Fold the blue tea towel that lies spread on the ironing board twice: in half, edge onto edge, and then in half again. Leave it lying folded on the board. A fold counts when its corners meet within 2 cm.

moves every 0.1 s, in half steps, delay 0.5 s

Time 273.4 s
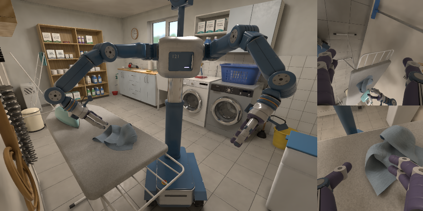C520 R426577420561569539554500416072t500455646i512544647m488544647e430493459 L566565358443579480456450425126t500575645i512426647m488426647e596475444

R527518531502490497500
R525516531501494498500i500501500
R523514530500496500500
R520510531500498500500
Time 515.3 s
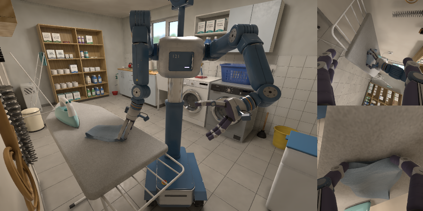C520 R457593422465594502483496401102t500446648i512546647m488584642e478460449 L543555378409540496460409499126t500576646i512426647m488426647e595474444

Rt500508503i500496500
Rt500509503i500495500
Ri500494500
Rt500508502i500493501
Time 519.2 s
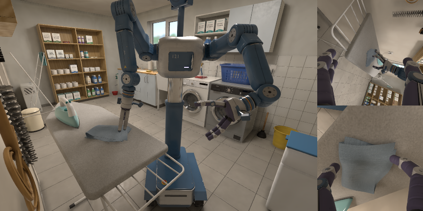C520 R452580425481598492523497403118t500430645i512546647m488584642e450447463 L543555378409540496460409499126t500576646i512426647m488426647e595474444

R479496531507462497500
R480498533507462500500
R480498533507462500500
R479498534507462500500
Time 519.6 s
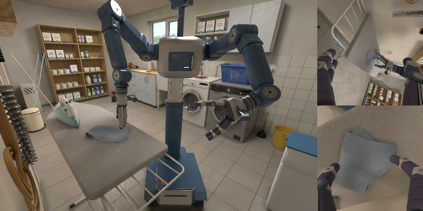C520 R447578427492599491548496412118t500430645i512546647m488584642e433449473 L543555378409541496459409499126t500576646i512426647m488426647e595474444

R478498536507460500500
R478496536507460500500
R479496534507462500500
R478496536508462498500
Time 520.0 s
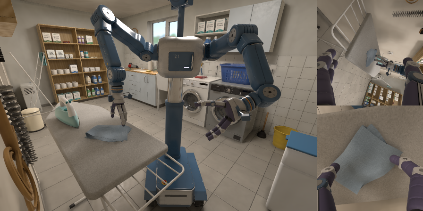C520 R444578430496600493570498428118t500430645i512546647m488584642e423452481 L543555378409541496460409499126t500576646i512426647m488426647e595474444

R478496536508462498500
R479496534507464500500
R484496528504476501500
R490496522
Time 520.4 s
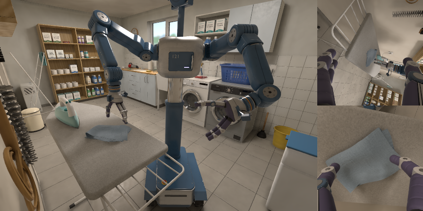C520 R441577434498600496587500451118t500430645i512546647m488584642e415457488 L543555378409541496459409499126t500576646i512426647m488426647e595474444

hold
hold
R495496518503500499500
hold
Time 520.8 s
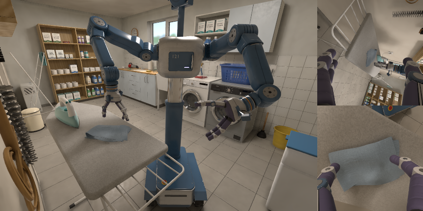C520 R438577438499600500597501475118t500430645i512546647m488584642e410462494 L543555378409541496459409499126t500576646i512426647m488426647e595474444

Rt500508501i500487499m500489504
Rt500523505i500487500m500488505
Rt500523505m500482507
Rt500523503m500482505
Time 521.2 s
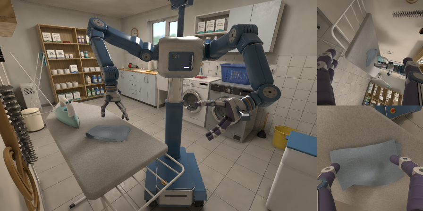C520 R437578438499600500597501476118t500430645i512546647m488584642e410462494 L543555378409541496459409499126t500576646i512426647m488426647e595474444

Rt500516501m500482505
Rt500512499m500484503
Rt500509499m500486502
Rt500508498
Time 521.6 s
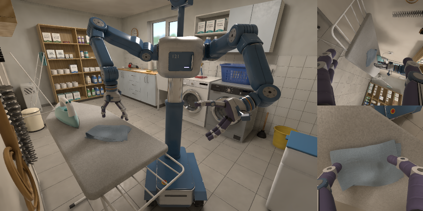C520 R437578438499600500597501477096t500443648i512536647m488575645e410462494 L543555378409541496459409499126t500576646i512426647m488426647e595474444

Rt500509497m500492500
Rt500508496m500494499
Rm500495499
Rm500495499
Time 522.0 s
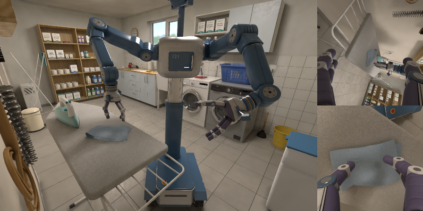C520 R437578438499600500597501477064t500463650i512533647m488555651e410462494 L543555378409541496459409499126t500576646i512426647m488426647e595474444

Rm500495499
Rm500495498
Rm500495498
R494494520m500495498
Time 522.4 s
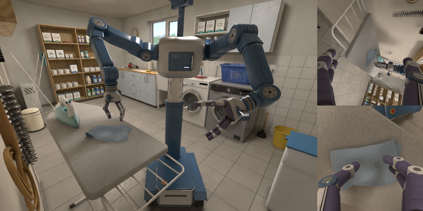C520 R437578438499600500597501477049t500473646i512533647m488545651e410462494 L543555378409541496459409499126t500576646i512426647m488426647e595474444

Rm500495498
hold
R494496520
hold
R490496518501498498500
R466490511502486494500
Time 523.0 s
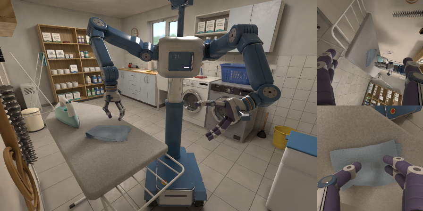C520 R437577438499600500597501477043t500474645i512533647m488536648e410462494 L543555378409541496459409499126t500576646i512426647m488426647e595474444

R439486504502472489500
R422484500501464484500
R421484499501462484500
R423484499500462486500
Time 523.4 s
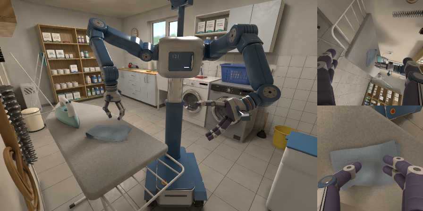C520 R437577438499600500597501477042t500474645i512533647m488533647e409463495 L543555378409541496459409499126t500576646i512426647m488426647e595474444

R426486498497462486500
R421498502493464486500
R418512507490466483500
R416522510486468481500
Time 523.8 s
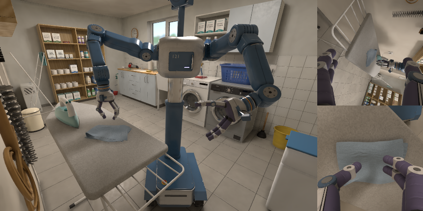C520 R426576435508600501600492496042t500474645i512533647m488533647e403472504 L543555378409541496459409499126t500576646i512426647m488426647e595474444

R422520508485470483500
R451508508488480489500
R483496510
hold
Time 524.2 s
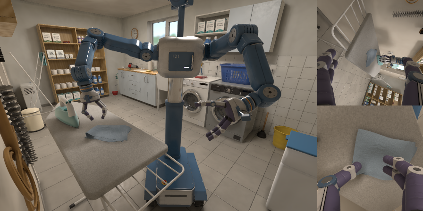C520 R411577431518598501596482522042t500474645i512533647m488533647e402475503 L543555378409540496460409499126t500576646i512426647m488426647e595474444

hold
hold
hold
R524482519507514507500
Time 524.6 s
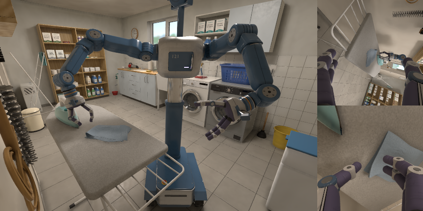C520 R398581429529596497588475540042t500474645i512533647m488533647e404476497 L543555378409541496459409499126t500576646i512426647m488426647e595474444

R547472520513528513500
R560464522516536516500
R561464524517536514500
R558468525517536514500
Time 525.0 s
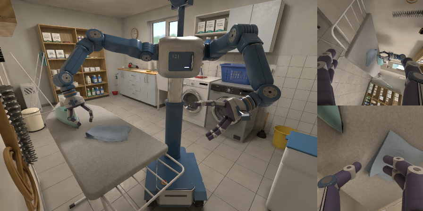C520 R398581429529596497588475541042t500474645i512533647m488533647e404476497 L543555378409541496459409499126t500576646i512426647m488426647e595474444

R553472522514536515500
R558480518513538509500
R562488518511540505500
R568496517509540501500
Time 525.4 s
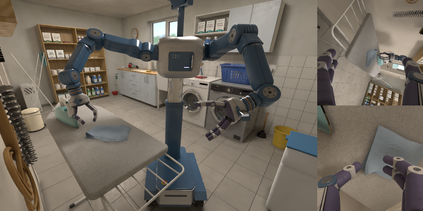C520 R408578429520598500596481521042t500474645i512533647m488533647e404473500 L543555378409541496459409499126t500576646i512426647m488426647e595474444

R568498517506540499500
R566500516507540497500
R566500513507542497500
R564502512507540497500
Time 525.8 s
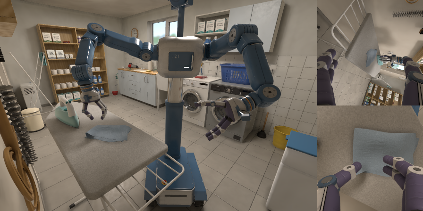C520 R420574429512599505599488495042t500474645i512533647m488533647e408465495 L543555378409541496459409499126t500576646i512426647m488426647e595474444

R564502512506540499500
R566502513506542499500
R561500513504540498500
R535500512503524499500
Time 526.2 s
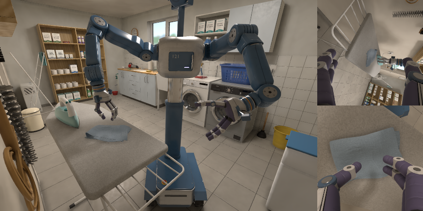C520 R435575430513599506594489467042t500474645i512533647m488533647e416458486 L543555378409541496459409499126t500576646i512426647m488426647e595474444

R511498512501510498500
R495496511
hold
Rt500489500i500511500m500511500
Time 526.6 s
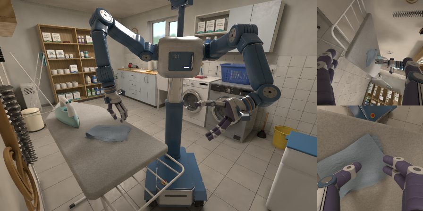C520 R449576429515599506580491441042t500474645i512533647m488533647e427452477 L543555378409541496459409499126t500576646i512426647m488426647e595474444

Rt500478501i500518500m500518500
Rt500483502i500518500m500518500
Rt500487501i500518499m500518499
Rt500491501i500518498m500518498
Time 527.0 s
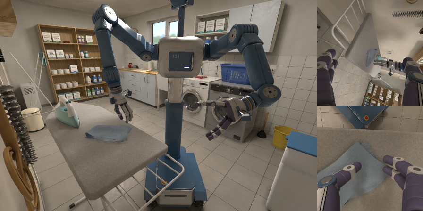C520 R453576429517598505576491435042t500474645i512533647m488533647e429451475 L543555378409541496459409499126t500576646i512426647m488426647e595474444

Rt500491501i500515498m500515498
Rt500492501i500512498m500512498
Rt500493500i500509498m500509498
Rt500493500i500508499m500508499
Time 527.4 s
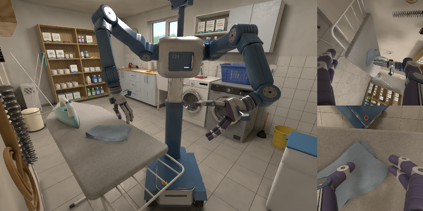C520 R453576429517598505576490436076t500456647i512549647m488549647e428451475 L543555378409541496460409499126t500576646i512426647m488426647e595474444

Rt500493500i500507499m500507499
Rt500494500i500506499m500506499
Rt500494500i500506499m500506499
Rt500493499i500506499m500506499
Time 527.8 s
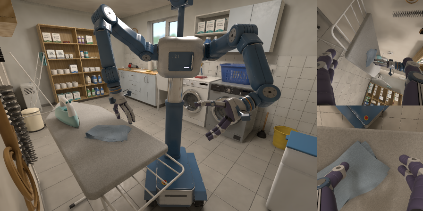C520 R453576429517598505576490436103t500447648i512566645m488567645e428451475 L543555378409541496459409499126t500576646i512426647m488426647e595474444

R497498512t500491498i500506498m500506498
R508506510503504502500t500490498i500506498m500506498
R520518506503508502500t500490498i500506498m500507498
R528524505505510503500t500491497i500505498m500506498
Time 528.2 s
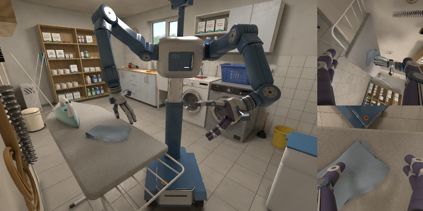C520 R453576429517598505576490436119t500439648i512575644m488575644e428451475 L543555378409541496459409499126t500576646i512426647m488426647e595474444

R529524503505508503500t500493497i500505498m500505497
R529524503504508501500i500504498m500503498
R529524503504510501500
R529524503504510501500i500502499
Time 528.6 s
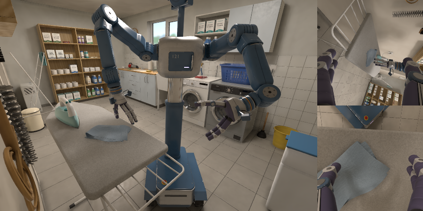C520 R454578429517598506575491434126t500428646i512582642m488583642e433451471 L543555378409541496459409499126t500576646i512426647m488426647e595474444

R529522500502508501500
R518514502
R505504503500502500500
hold
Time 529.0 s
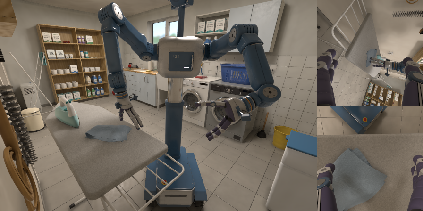C520 R462583428516598508571495430126t500420643i512588639m488589639e445452462 L543555378409541496459409499126t500576646i512426647m488426647e595474444

hold
hold
hold
R494496505
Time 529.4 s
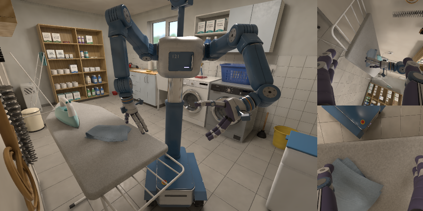C520 R467588427516598509568496427126t500419643i512590639m488590639e452454457 L543555378409541496459409499126t500576646i512426647m488426647e595474444

hold
hold
hold
R494506505
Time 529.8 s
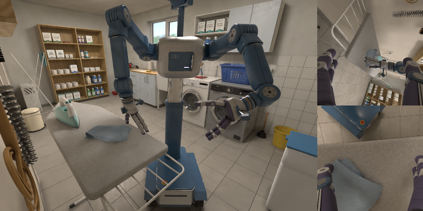C520 R467588427516598509568496426126t500419643i512590639m488590639e452454457 L543555378409541496459409499126t500576646i512426647m488426647e595474444

R495512507
R494516508
R495514507
R495512507
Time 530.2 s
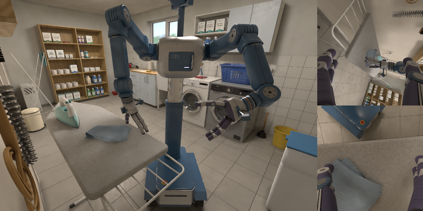C520 R467587427516598509568496426126t500419643i512590639m488590639e451454458 L543555378409541496459409499126t500576646i512426647m488426647e595474444

R495510507
R495508507
R495508507
R495510507
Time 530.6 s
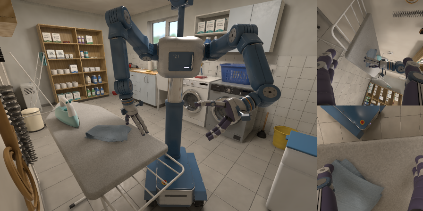C520 R467590427516598509568496426126t500419643i512590639m488590639e452457456 L543555378409541496459409499126t500576646i512426647m488426647e595474444

R497508505
R497504505
hold
R494502505
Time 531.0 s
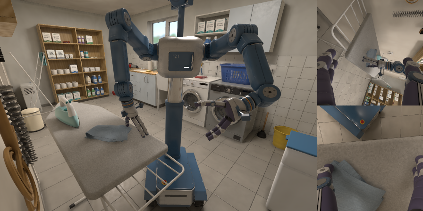C520 R467593427516598509568496426126t500419643i512590639m488590639e452459455 L543555378409541496459409499126t500576646i512426647m488426647e595474444

hold
hold
R499502502
R504502498
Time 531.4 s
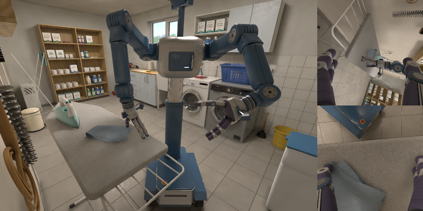C520 R467594427515598510568497426126t500418642i512590639m488590639e453460454 L543555378409540496460409499126t500576646i512426647m488426647e595474444

R508502496
R508500496
R509500494
R509500494
R509500494
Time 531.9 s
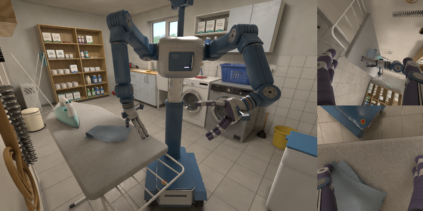C520 R468594427515598510567497426126t500417641i512590639m488590639e455460453 L543555378409541496459409499126t500576646i512426647m488426647e595474444

R510500492
R510500492
R510500492
R510500492
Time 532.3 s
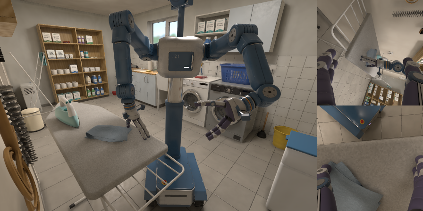C520 R470594425515598510568497426126t500415641i512590639m488590639e458460452 L543555378409541496459409499126t500576646i512426647m488426647e595474444

R507500493
R505500496
hold
hold
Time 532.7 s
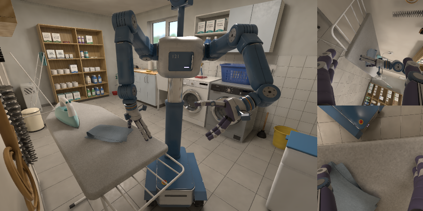C520 R472594423515598510568497426126t500415641i512590639m488590639e461460451 L543555378409541496459409499126t500576646i512426647m488426647e595474444

hold
R499490502
R499478502
R498470503
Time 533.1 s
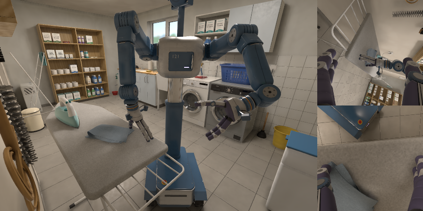C520 R474594422515598510568497426126t500415641i512590639m488590639e463461451 L543555378409541496459409499126t500576646i512426647m488426647e595474444

R497470505
R498468506
R499472504
R498480503
hold
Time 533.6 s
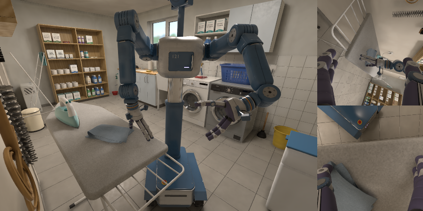C520 R474592421516598510568496426126t500419642i512590639m488590639e462458452 L543555378409541496459409499126t500576646i512426647m488426647e595474444

R498498503
hold
hold
hold
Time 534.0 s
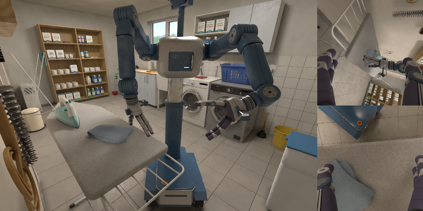C520 R474586422516598509568496426126t500419643i512590639m488590639e461453455 L543555378409541496459409499126t500576646i512426647m488426647e595474444

Rt500505502i500488506m500489506
Rt500497498i500489506
Rt500507503i500489505m500483508
Rt500522509i500492503m500482507
Rt500522509i500494502m500483506
Rt500523508i500493502m500486504
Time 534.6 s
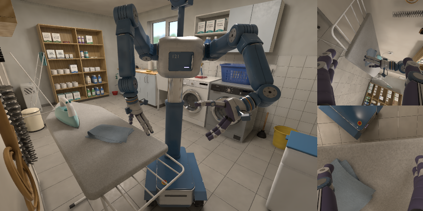C520 R474586422516598509568496426126t500420643i512588640m488588640e461453455 L543555378409541496459409499126t500576646i512426647m488426647e595474444

Rt500523505i500494501m500490502
Rt500519503i500494501m500493501
Rt500514501i500494500m500494500
Rt500509500i500494500m500494500
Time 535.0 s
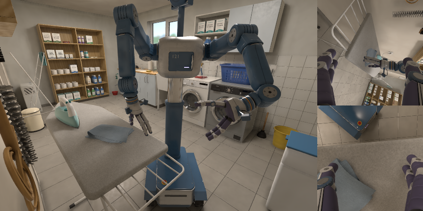C520 R474586422516598509568496426119t500436650i512576645m488568649e461453455 L543555378409541496459409499126t500576646i512426647m488426647e595474444

Rt500508500i500494501m500494500
Rt500508499i500493500m500494499
R495498507500502500500t500507499i500493500m500494499
R484498516499512497500t500507498m500495499
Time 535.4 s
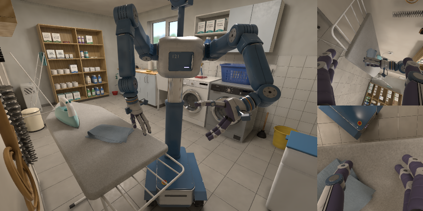C520 R474586422516598509568496426087t500459655i512568647m488558651e461453455 L543555378409541496459409499126t500576646i512426647m488426647e595474444

R471496529502524494500t500507498m500494499
R461496536502532494500t500508497m500494499
R456496540505532493500t500509497m500494499
R456496540503532495500t500509496m500495498
